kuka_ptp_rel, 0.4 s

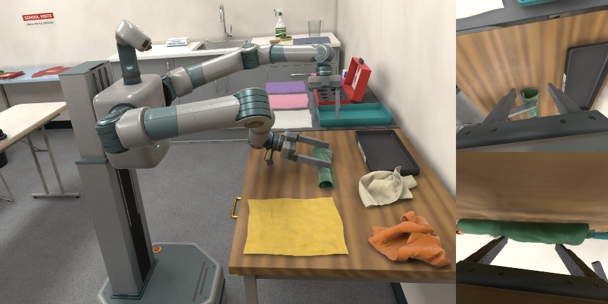R joints 101 3 -127 106 -160 89 135, 738 26 872, 96 -3 -27, 6 99 9, 128. L joints 103 35 -100 63 120 -82 -64, 751 237 940, 0 -38 -93, 100 0 0, 85. Torso joints 574. Base. Camera 604 -1266 1497, -16 89 -42, 99 14 -9

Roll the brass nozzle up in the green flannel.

R: PTP_REL {A1 -0.26, A2 -0.03, A3 -0.02, A4 -0.17, A5 -0.16, A6 0.01, A7 -0.01}
R: GRIP(128.0)
L: PTP_REL {A1 -0.04, A2 -0.10, A3 0.01, A4 -0.22, A5 0.02, A6 -0.07, A7 -0.10}
